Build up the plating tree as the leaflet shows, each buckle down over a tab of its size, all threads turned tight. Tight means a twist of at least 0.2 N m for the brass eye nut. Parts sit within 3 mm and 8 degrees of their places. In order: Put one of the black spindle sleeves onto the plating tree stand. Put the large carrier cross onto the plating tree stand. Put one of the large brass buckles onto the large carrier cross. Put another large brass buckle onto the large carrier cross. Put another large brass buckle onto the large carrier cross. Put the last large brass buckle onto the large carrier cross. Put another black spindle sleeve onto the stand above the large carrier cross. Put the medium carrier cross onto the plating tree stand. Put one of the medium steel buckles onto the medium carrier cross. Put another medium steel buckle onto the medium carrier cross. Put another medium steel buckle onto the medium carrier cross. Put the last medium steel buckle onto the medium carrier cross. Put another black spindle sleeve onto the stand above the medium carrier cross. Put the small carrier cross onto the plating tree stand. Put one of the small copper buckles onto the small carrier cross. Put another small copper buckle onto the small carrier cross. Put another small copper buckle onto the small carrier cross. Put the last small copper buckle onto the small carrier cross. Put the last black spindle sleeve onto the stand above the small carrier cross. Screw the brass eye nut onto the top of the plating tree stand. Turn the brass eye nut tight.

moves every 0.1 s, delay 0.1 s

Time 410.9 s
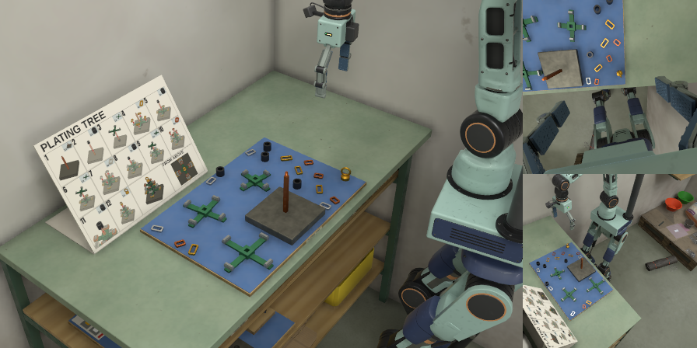C538 R543711609499600501546500589138e615620563

hold
B500501499
B500505498
B501510496
B502515493
B502520491
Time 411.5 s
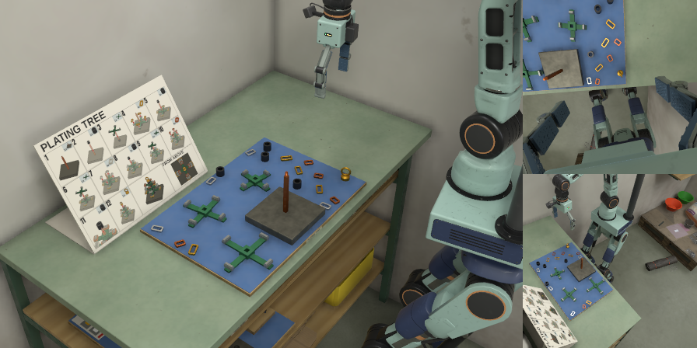C538 R542711608499600501547500588138e614620561

B502524489
B503528488
B504531486
B504533485
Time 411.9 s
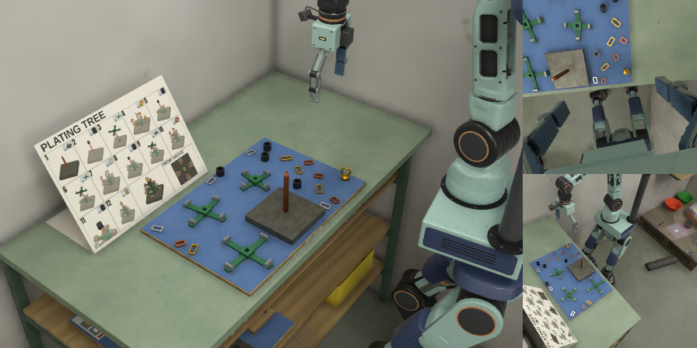C538 R539711603499600501549500587138e609620553

B504535484
B504536483
B504537483
B503536484
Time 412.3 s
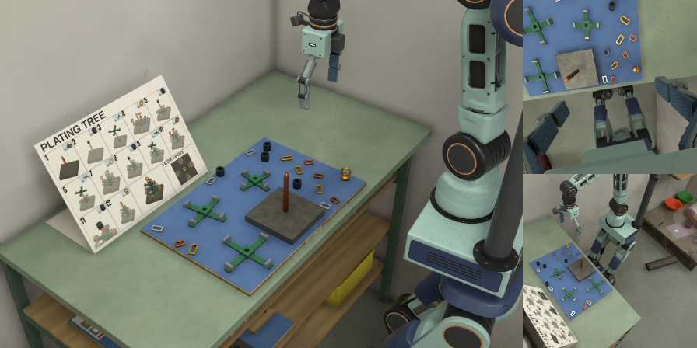C538 R533711595499600501554500584138e600620542

B503536484
B504535484
B504532485
B503529487
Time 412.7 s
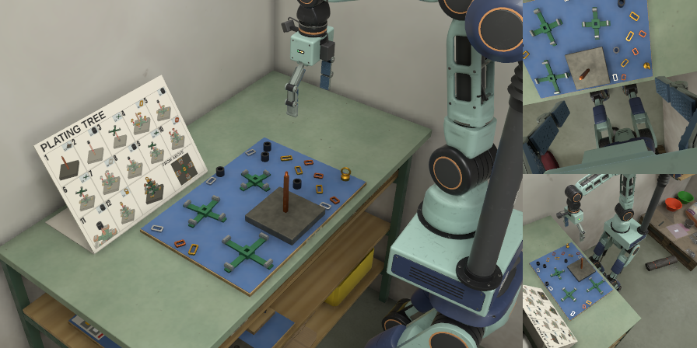C538 R527711587499600501557500582138e591620530

B503526488
B502522490
B502517492
B501513494
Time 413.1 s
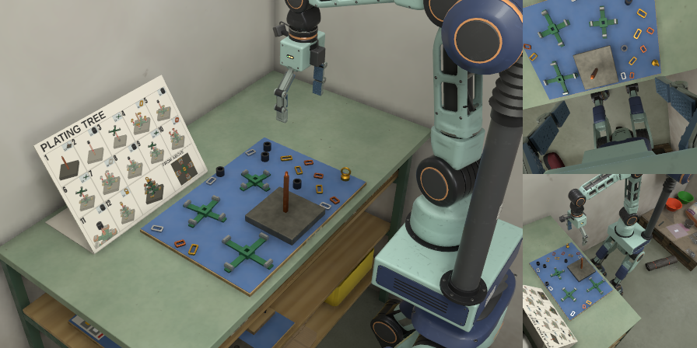C538 R522711581499600501560500580138e584620523

B501508496
hold
hold
hold
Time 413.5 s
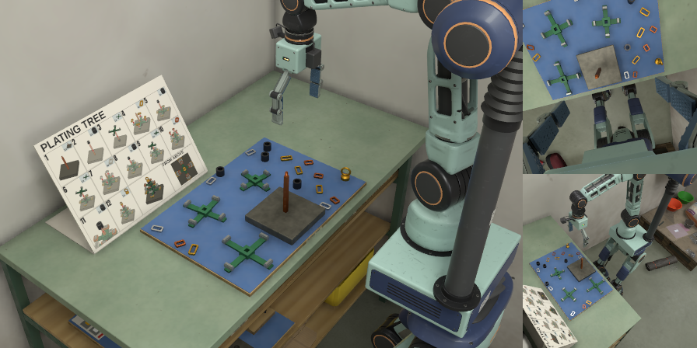C538 R519711579499600501562500579138e581620520

hold
hold
R493507505500500500460
R486515510500500500460
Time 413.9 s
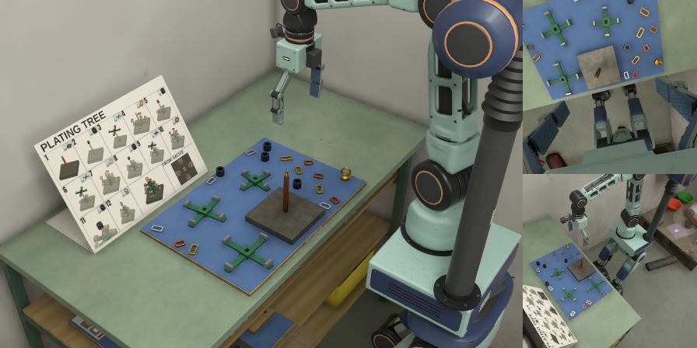C538 R519712579499600501562500579138e582620520

R478524516500500500460
R472530520500500500460
R469533523500500500460
R468533523501500501460
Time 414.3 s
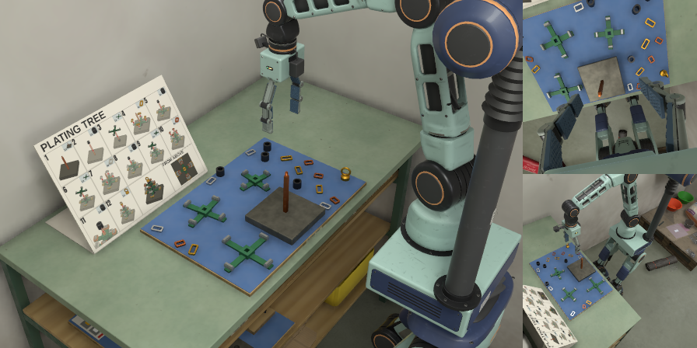C538 R509723587500600500562500579092e573623530

R469533523501500501460
R470533522501500501466
R469534522
R469534522
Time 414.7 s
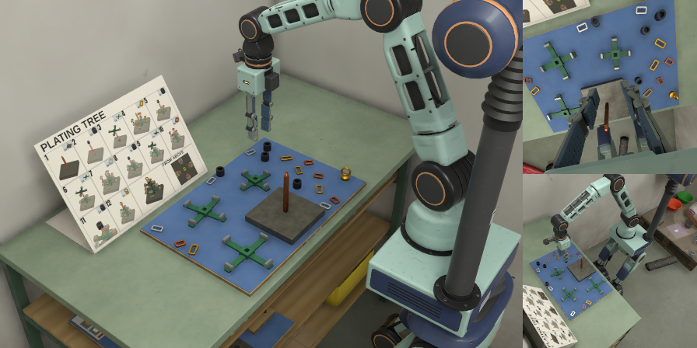C538 R496737597500600500562500579036e561632544

R469534522
R469535523
R470535522
R471536521
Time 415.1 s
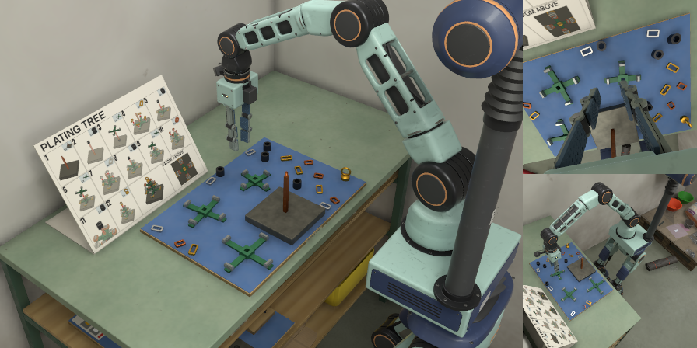C538 R484750605500600500562500579036e548646556

R473536521
R475536519
R482530513
R489522508
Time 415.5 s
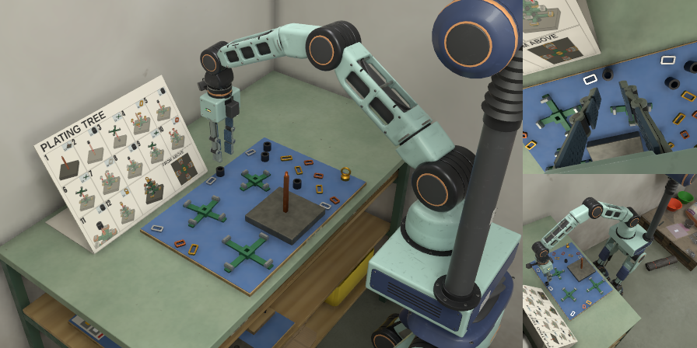C538 R471768615500600500562500579036e537664564

R495511504
hold
R500500500500500500500
hold
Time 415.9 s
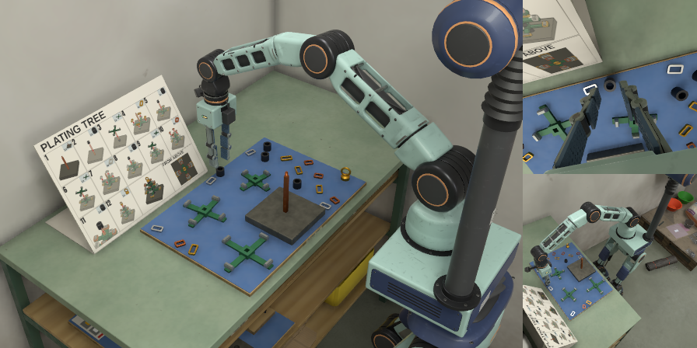C538 R470772616499600501562500579036e534670566

hold
R500507499
R501514499
R501518500
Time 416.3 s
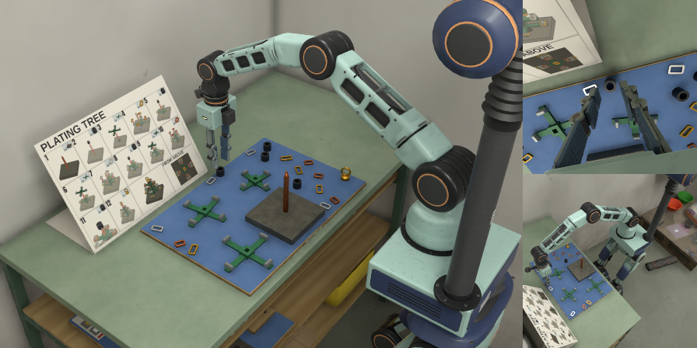C538 R470774616500600501562500579036e534670566

R500516501
R500513500
R499509500
R500504500
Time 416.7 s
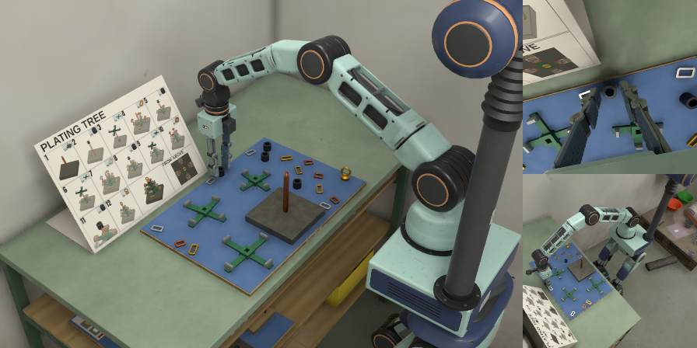C538 R470780616500600501562500579036e533673567

hold
hold
hold
R500500500500500500481
hold
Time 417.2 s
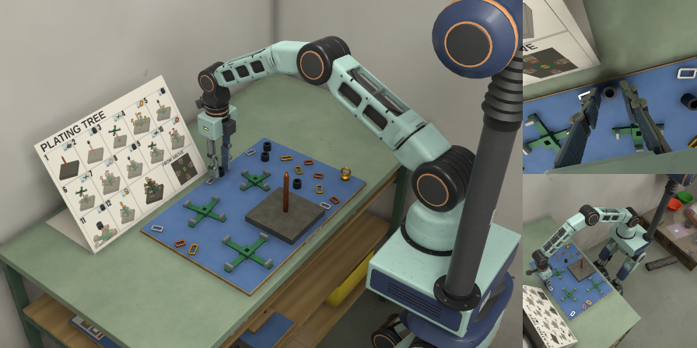C538 R470781616500600501562500579036e533674567

hold
hold
hold
hold
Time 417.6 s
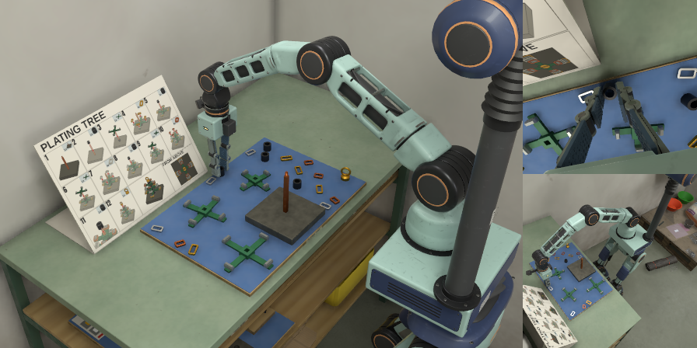C538 R470781616500600501562500579023e533674567

R501494499
R502483497
R508472491
R518465482
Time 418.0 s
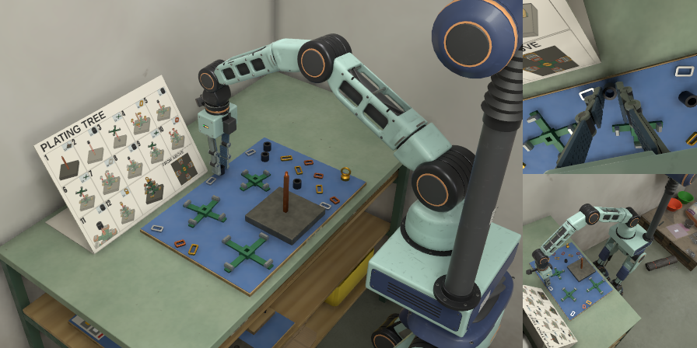C538 R470778616499600501562500579023e534671566

R525464475
R529466470
R530469469
R531470468
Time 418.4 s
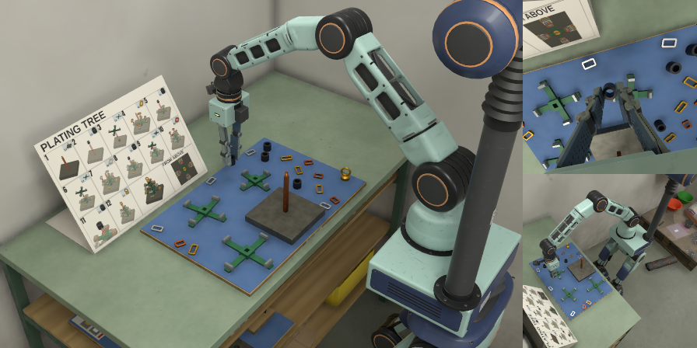C538 R478765607499600502562500579023e543652558

R532472467
R532473466499501499500
R532473465
R532475466
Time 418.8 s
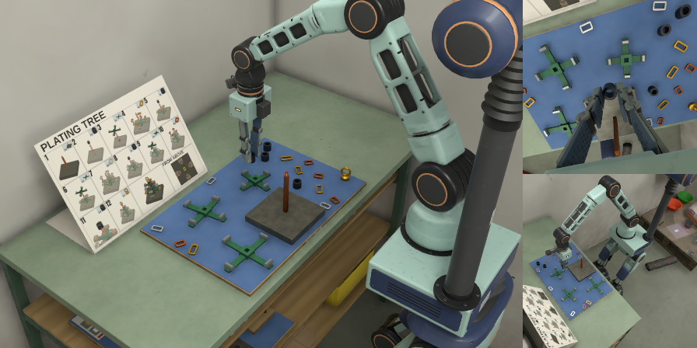C538 R493751591498600502562500578023e555636546

R533477466
R534480465
R530488469
R522499477
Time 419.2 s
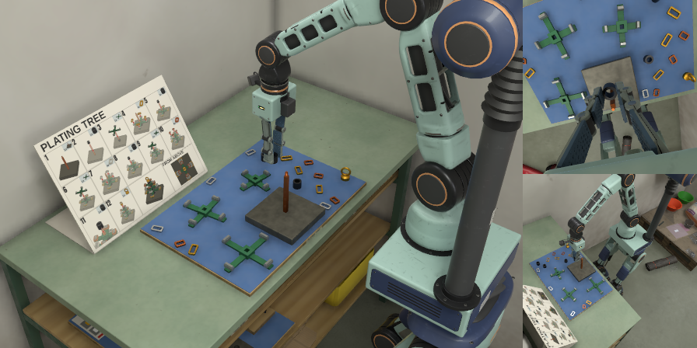C538 R507741576498600502562500578023e569625531

R512505488
R504504496
hold
hold
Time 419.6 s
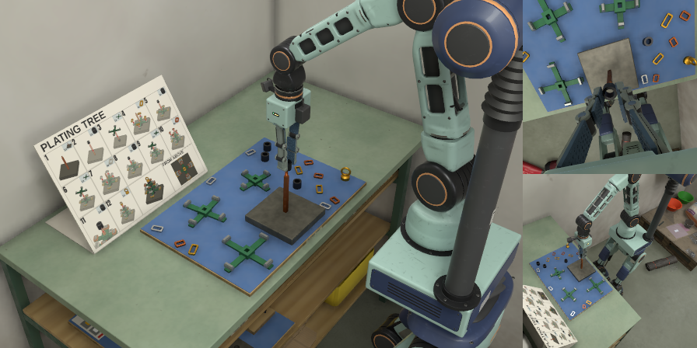C538 R514741570499600501562500578023e573622526

R500504500
R500508500
R499510500
R499510500
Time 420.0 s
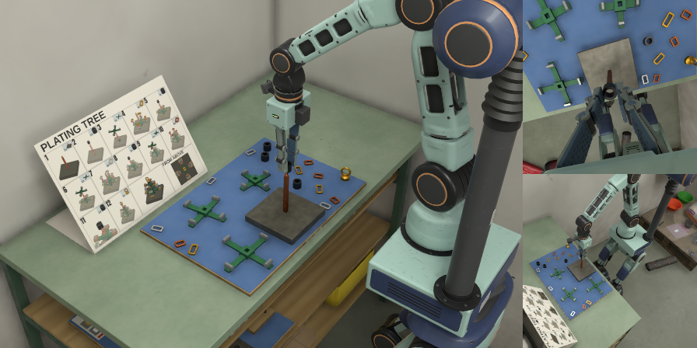C538 R514743570499600501562500578023e573623527

R500511500
R501511500
R500514500
R500518500
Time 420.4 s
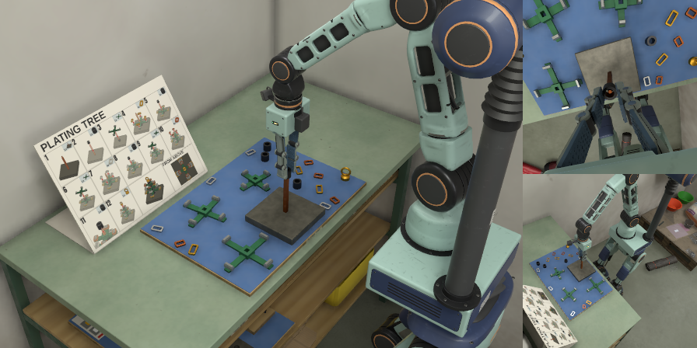C538 R514748570499600501562500578023e571624529

R500522500
R500526500
R500527500
R500528500e488509516
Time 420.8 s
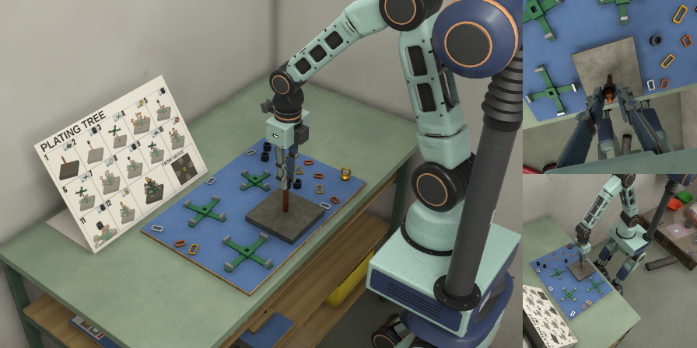C538 R514757570500600501562500578023e566626534

R500528499
R500527500
R500523500
R500519500
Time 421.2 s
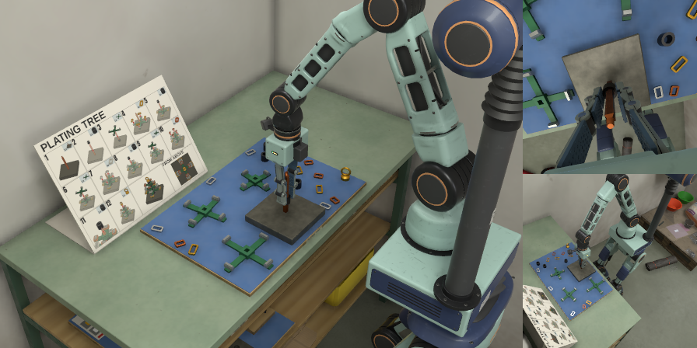C538 R513769570500600501562500578023e560631540

R500514500
R500509500
hold
hold
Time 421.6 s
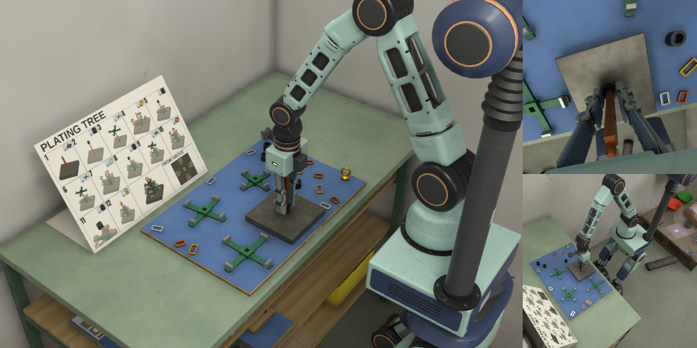C538 R513776570499600501562500578023e556634543

hold
R500500500500500500517
hold
hold
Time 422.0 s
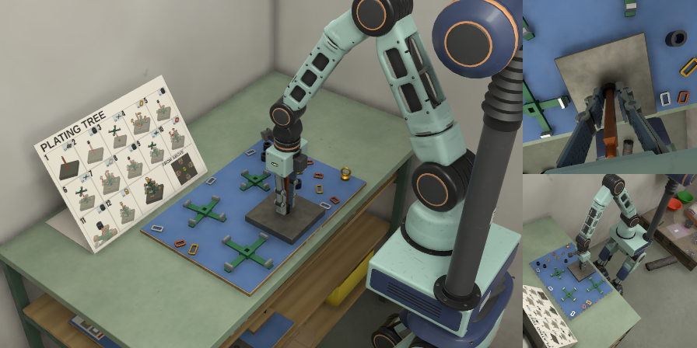C538 R513776570499600501562500578025e556634543

hold
R500498500
R500488500
R500476500
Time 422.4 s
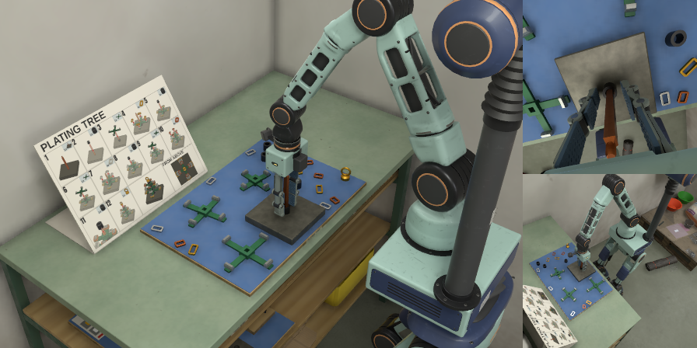C538 R513775570499600501562500578040e556634543

R500462500
R500452500
R500447500
R499447499
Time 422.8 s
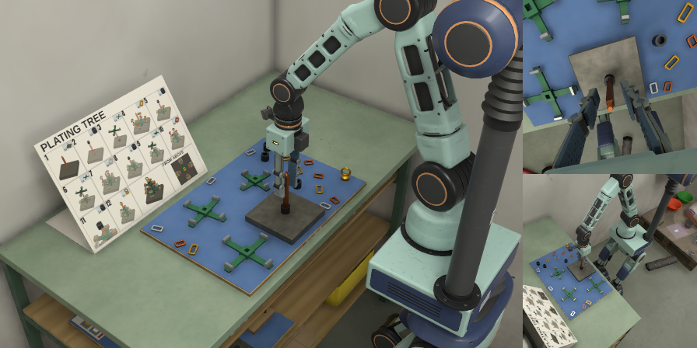C538 R513757570499600501562500578040e565627536

R494453493
R487462484
R479488473
R475513466
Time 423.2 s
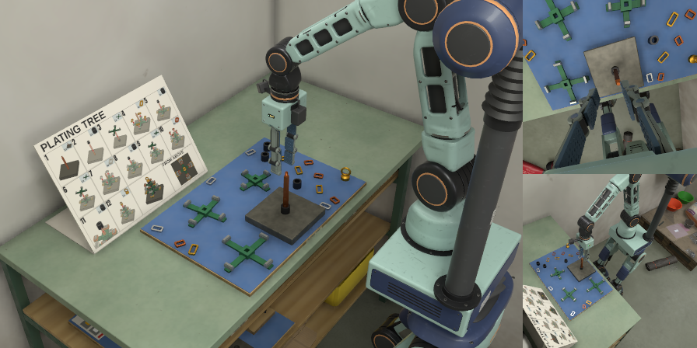C538 R510739565499600501562500578040e573622526

R474529464
R475534466
R476536467
R478537469
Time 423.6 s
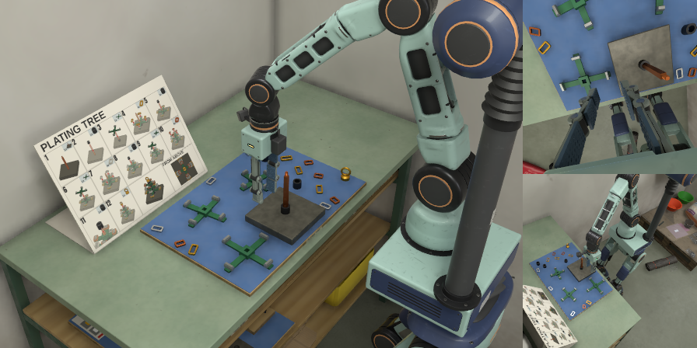C538 R500750552500600501562500578040e565625527

R479539471500501501500
R481539475
R487533483
R493525490
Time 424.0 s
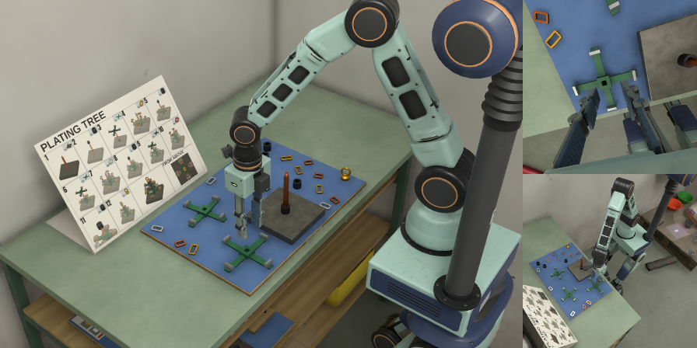C538 R490768538500600501563500577040e550632529

R498513496
hold
hold
hold
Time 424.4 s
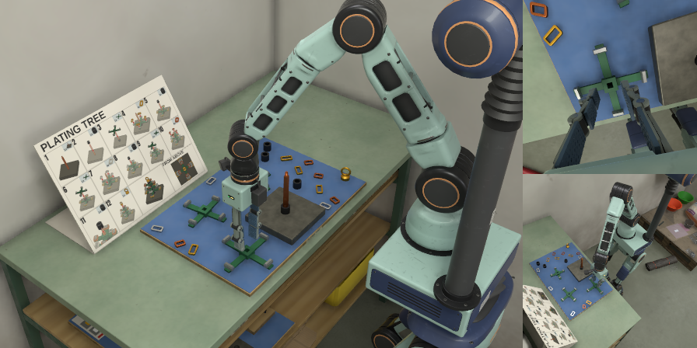C538 R489773536499600501563500578040e544635530

R500507501
R500513501499500500500
R500516500
R500514500
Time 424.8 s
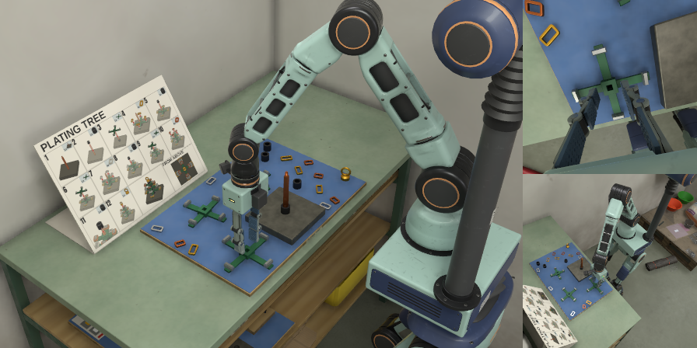C538 R489777537499600500563501577040e543637531

R500511500
R500507500
R500504500
hold
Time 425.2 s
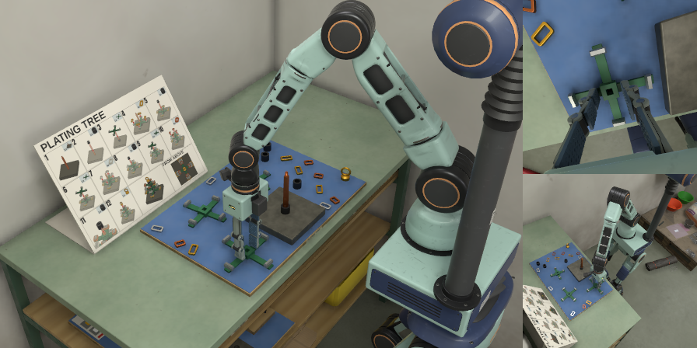C538 R489781537499600500563501578040e539639532

hold
hold
R500500500500500500481
hold
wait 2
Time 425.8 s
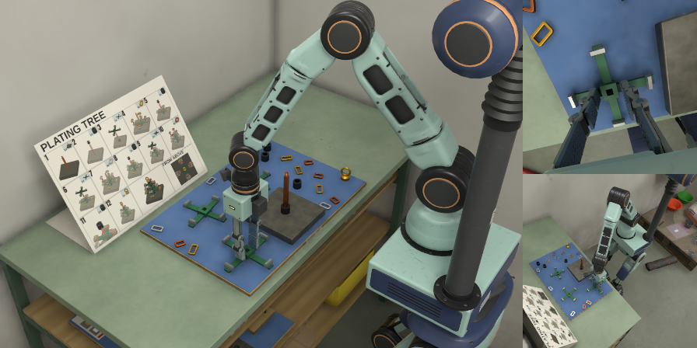C538 R489781537499600500563501578034e539639532

hold
hold
R500494500
R500484500
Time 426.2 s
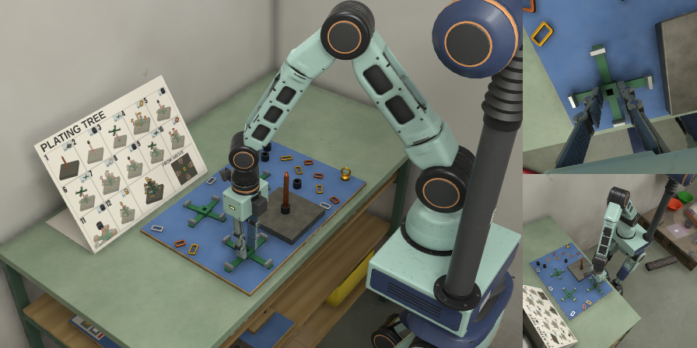C538 R489781537499600500563501578027e539639532

R500471501
R501458502
R502451504
R504450506
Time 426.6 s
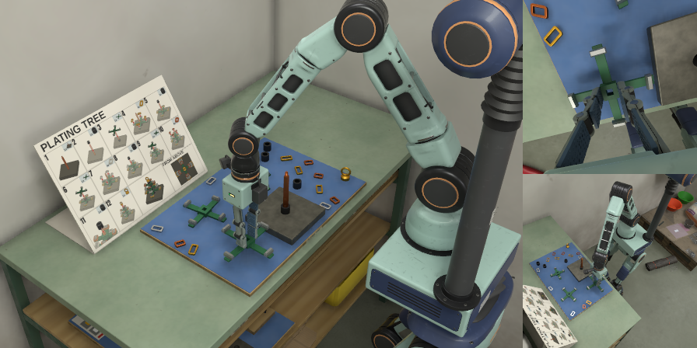C538 R489773537499600500563501578027e547634530

R508452511
R512456516500499499500
R516461522
R520467529
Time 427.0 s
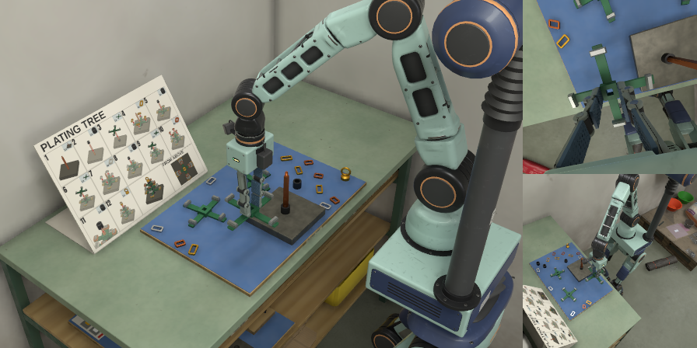C538 R493749542499600500563501578027e561626526

R525475534
R527483537
R528491538500499500500
R528498538
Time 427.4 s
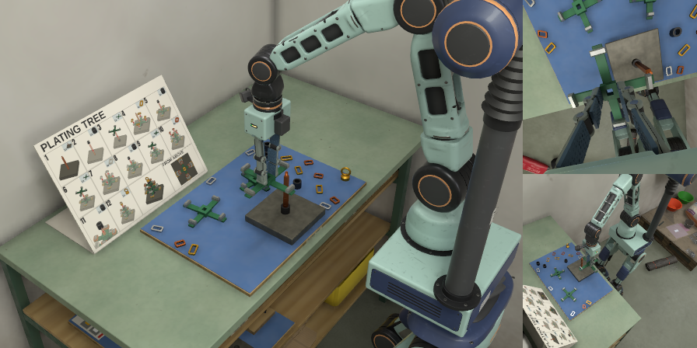C538 R503738556499600500562501578027e571622523

R524504532
R515511520
R507512510
R502506503
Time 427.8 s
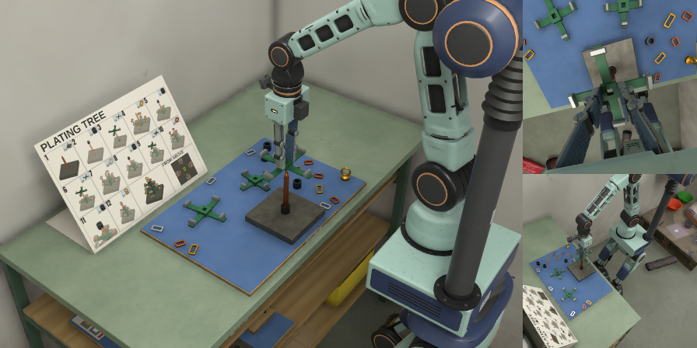C538 R513738569499600500562501579027e574622526

hold
hold
R500503500
R500508499
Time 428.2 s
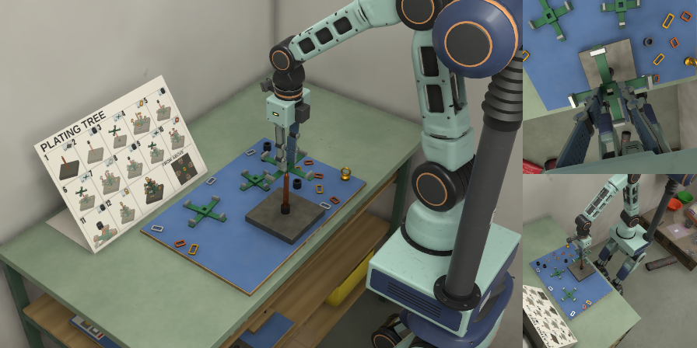C538 R514741570499600500562500579027e573623527

R500510499
R500509500
R501509500
R501511500
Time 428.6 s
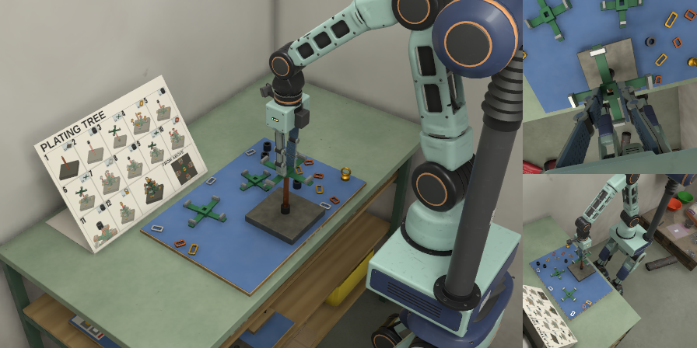C538 R513745570499600500562500579027e571623528

R500515500
R500519500
R500523500
R500526500e490508515
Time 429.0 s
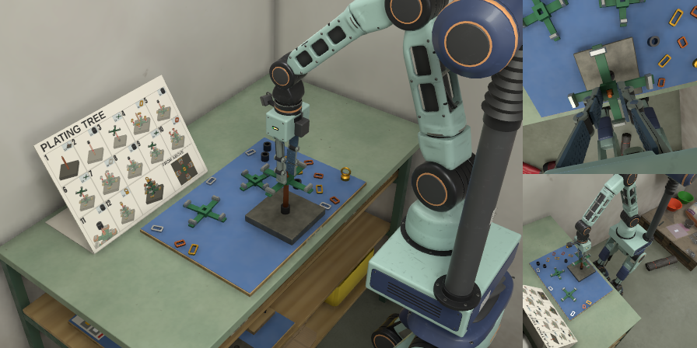C538 R514752570499600500562500579027e568625531

R500527500
R500526500
R500523500
R500520500
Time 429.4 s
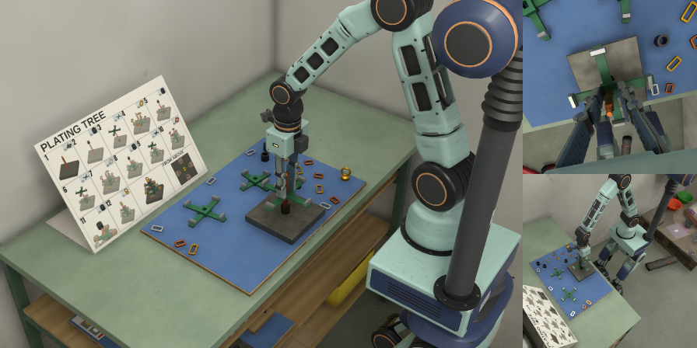C538 R513763570499600500562500579027e563629538

R500514500
R500508500
R500503500
hold
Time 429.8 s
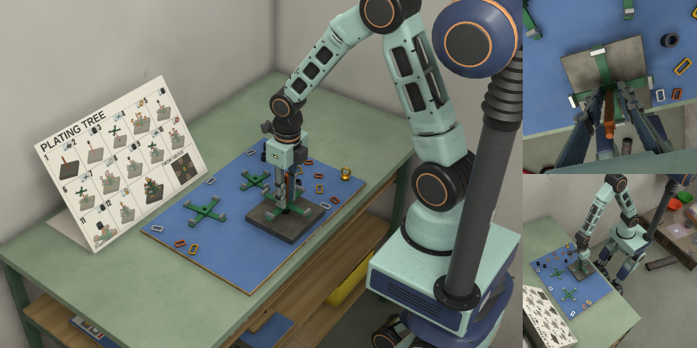C538 R513771570499600500562500579027e559632541

hold
R500500500500500500518
hold
hold
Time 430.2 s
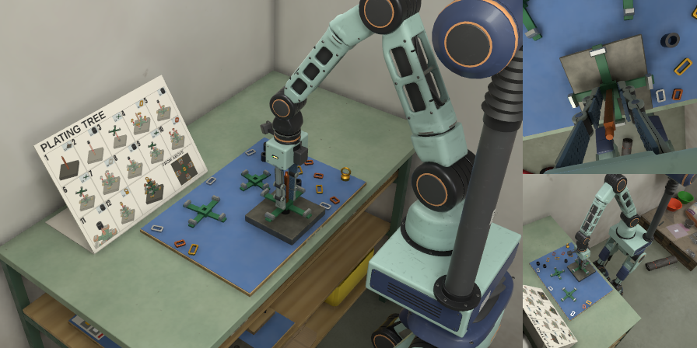C538 R513771570499600500562500579034e559632541

hold
hold
hold
R500494500
R500482500
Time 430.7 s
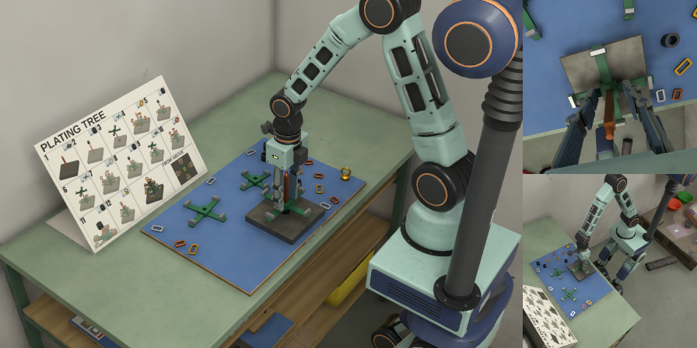C538 R513771570499600500562500579045e559632541

R500468500
R500455500
R500448501
R499446502500501500500
